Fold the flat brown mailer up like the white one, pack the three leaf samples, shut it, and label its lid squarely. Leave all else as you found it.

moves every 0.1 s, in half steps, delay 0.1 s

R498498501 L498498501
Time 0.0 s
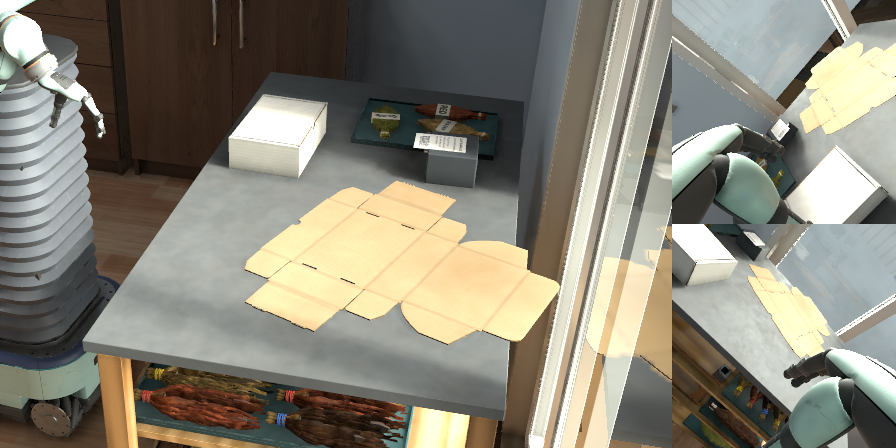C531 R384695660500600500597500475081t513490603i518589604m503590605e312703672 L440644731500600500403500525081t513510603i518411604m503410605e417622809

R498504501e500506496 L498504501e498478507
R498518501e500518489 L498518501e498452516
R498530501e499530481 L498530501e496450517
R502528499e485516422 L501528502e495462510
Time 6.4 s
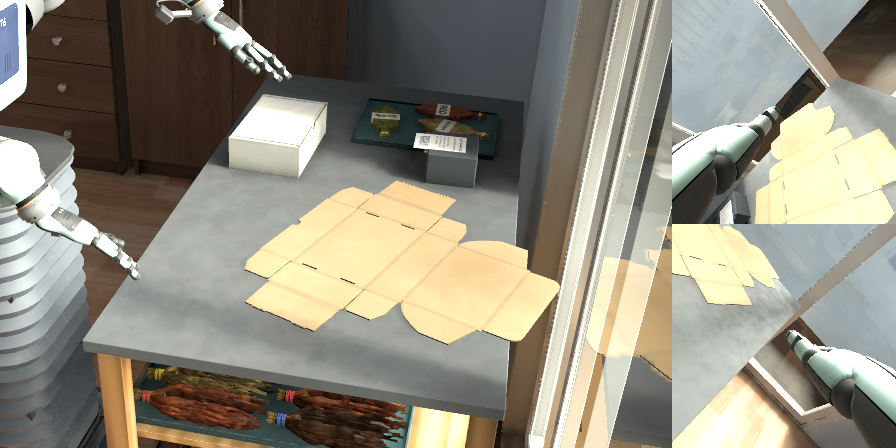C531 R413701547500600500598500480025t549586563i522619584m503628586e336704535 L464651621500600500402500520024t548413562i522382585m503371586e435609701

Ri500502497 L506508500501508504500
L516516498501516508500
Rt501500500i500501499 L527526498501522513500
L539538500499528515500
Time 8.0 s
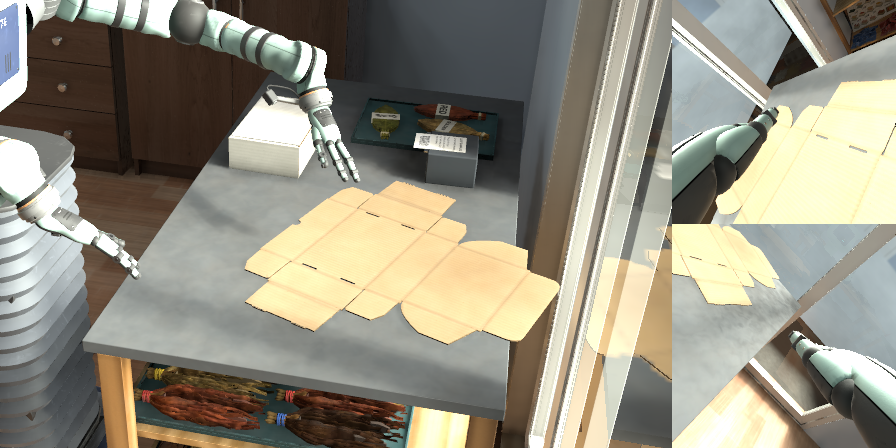C531 R413701547500600500598500480025t547587563i522621581m503629585e335704535 L504706646499600496440502580024t547413562i522382584m503371586e433656708

L504516516
hold
hold
hold
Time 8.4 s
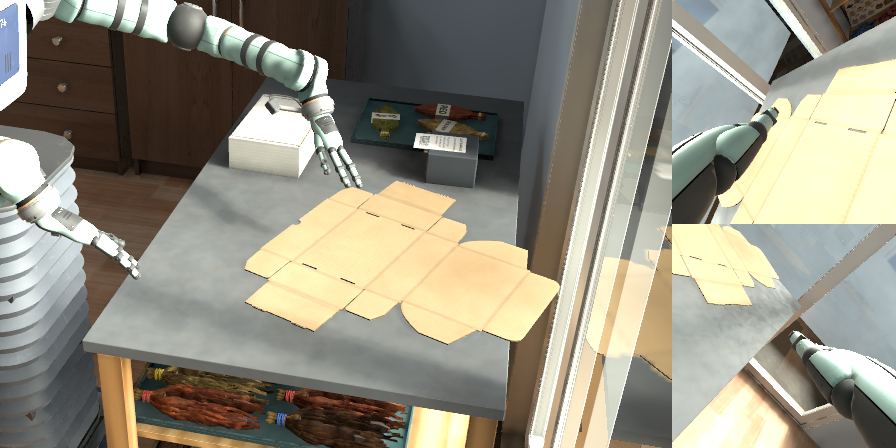C531 R413701547500600500598500480025t547587563i522621581m503629585e335704535 L506710650502600497441503581024t547413562i522382584m503371586e432659709

hold
hold
L496492500
hold
hold
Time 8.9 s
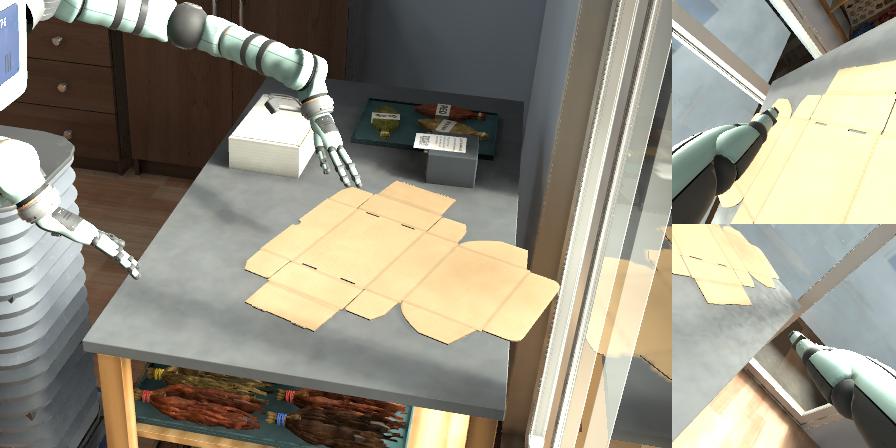C531 R413701547500600500598500480025t547587563i522621581m503629585e335704535 L505709649502600497441503581024t547413562i522382584m503371586e432659709

hold
R530502527
R560506556
R571506567499498498500
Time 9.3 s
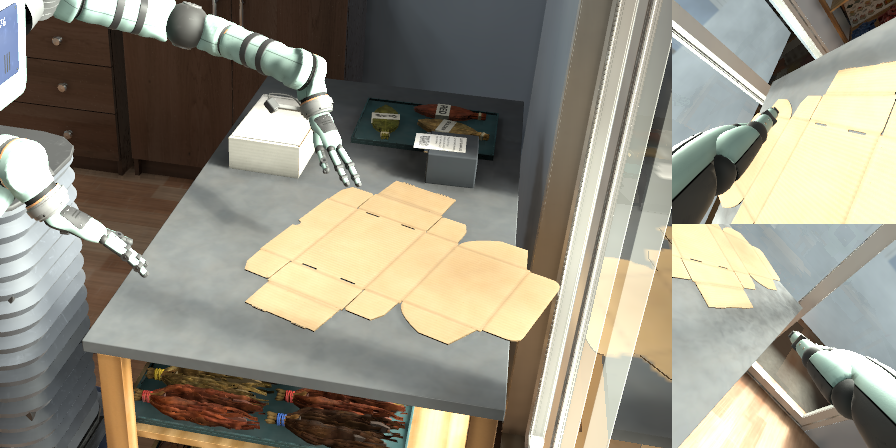C531 R418702551500600500598500480025t547587563i522621581m503629585e339704536 L505709649502600497441503581024t547413562i522381584m503371586e432659710

R571504569
R571504567
R569506568
R570506565501500497500
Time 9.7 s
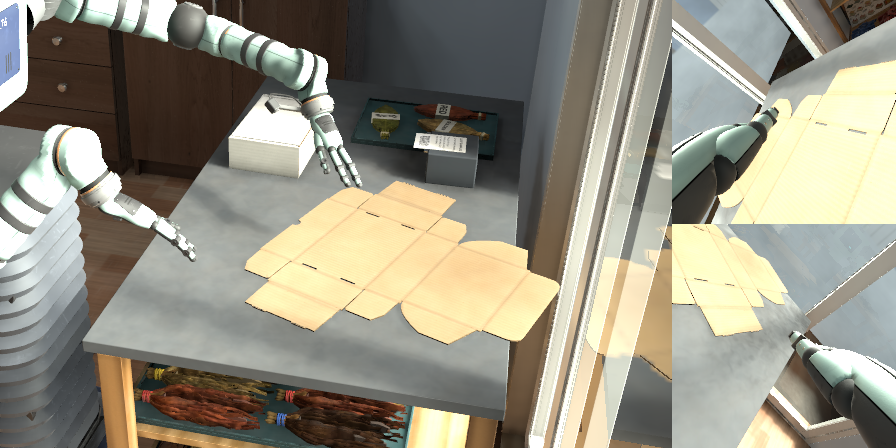C531 R434704566500600500598500480025t547587563i522621581m503629585e356705544 L506709649502600497441503581024t547413562i522381584m503371586e432659710

R570506565500498496500
R571506567
R571506567e570470514
R570504565e574460504
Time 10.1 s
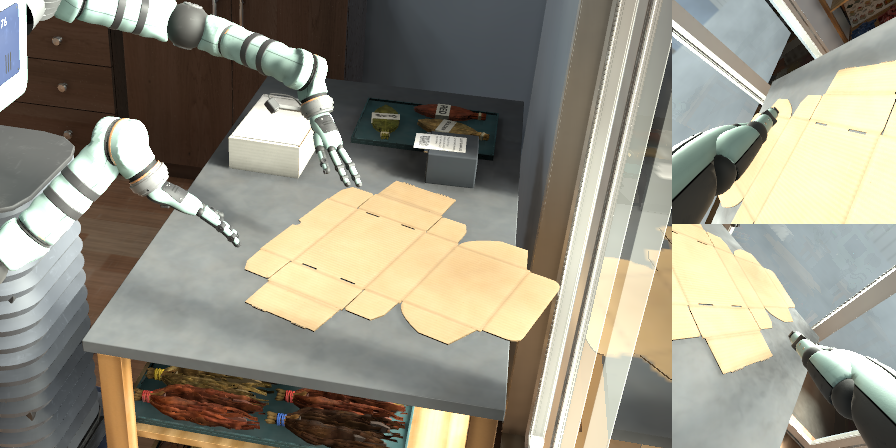C531 R450706581501600499598499481025t547587563i522621581m503629585e370702552 L505709649502600497441503581024t547413562i522381584m503371586e431658710

R569506563e574452502
R570506565501498497500e575446506
R572504565e574440510
R570506565502500495500e574434519
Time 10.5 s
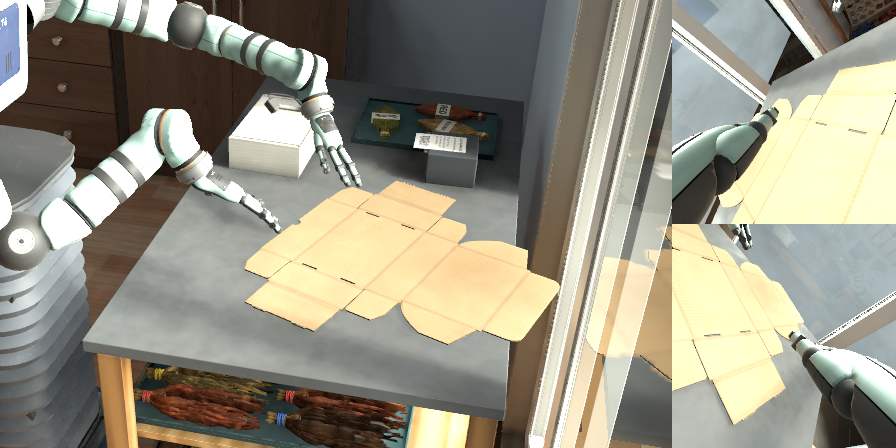C531 R466708595501600499598498482025t547587563i522621581m503629585e387692554 L506709649502600497441503581024t547413562i522381583m503371586e431658710

R565504559e564436527 Li500499499
R539500534e538460520
R511498511
Li500499499
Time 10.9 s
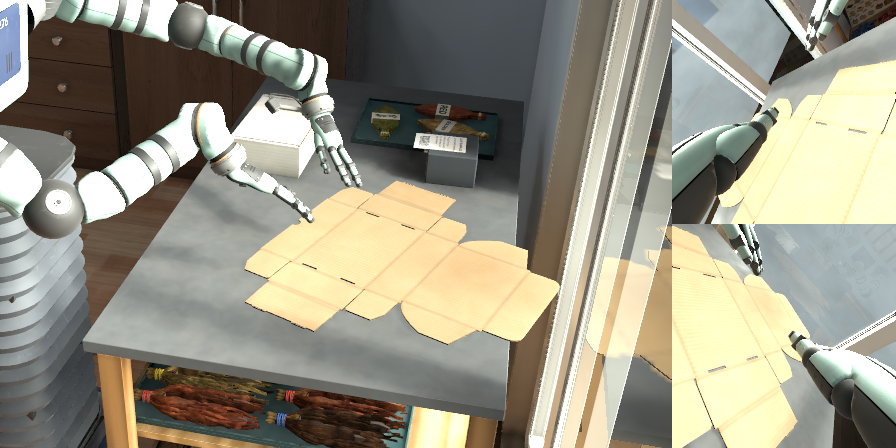C531 R478709605503600499598497482025t547587563i522621581m503629585e400680558 L506710650502600497441503581025t547413562i522380583m503371586e431658710

Li500499499
hold
Li500499499
R497496499
hold
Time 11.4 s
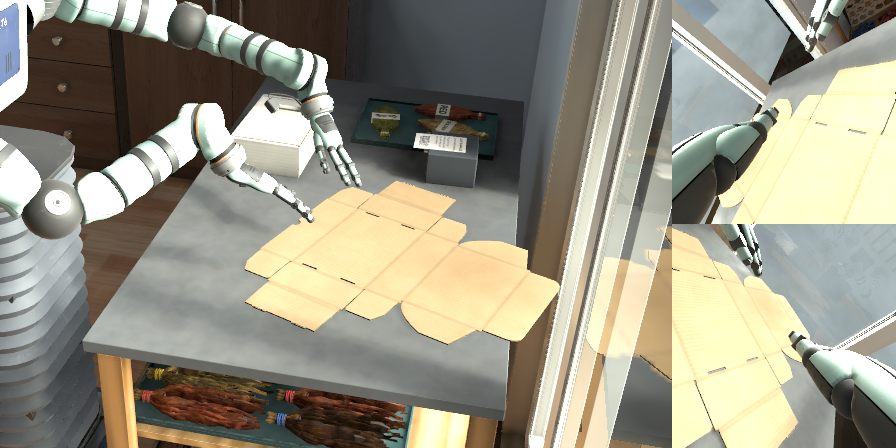C531 R478709605504600499598496482025t547587563i522621581m503629585e400680558 L506709650502600497441503581025t547413562i522379582m503371586e431658710

hold
R499542498 L499544496
R501590497 L500592496499500498500
R504608494 L502608495
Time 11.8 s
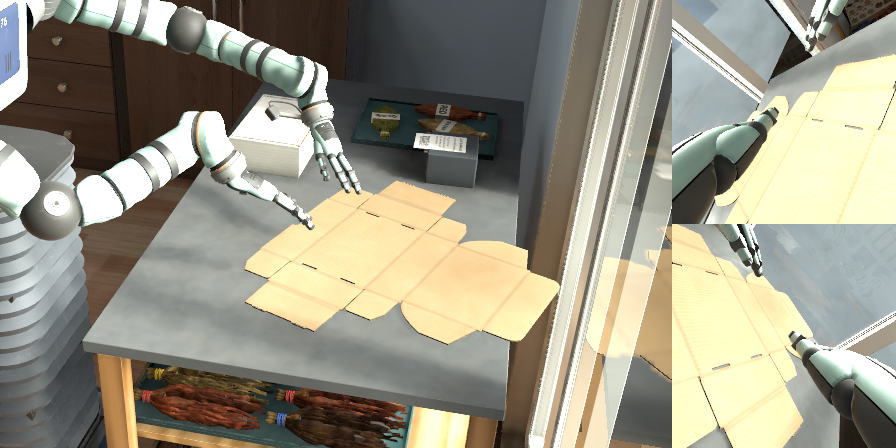C531 R478719605503600499598497482025t547587563i522621581m503629585e398682559 L506720649502600497441504581025t547413562i522379581m503371586e431664706

R504604494 L503604497
R500592496 L503590497
R499576498e501502519 L501576497
R499560498 L497560497
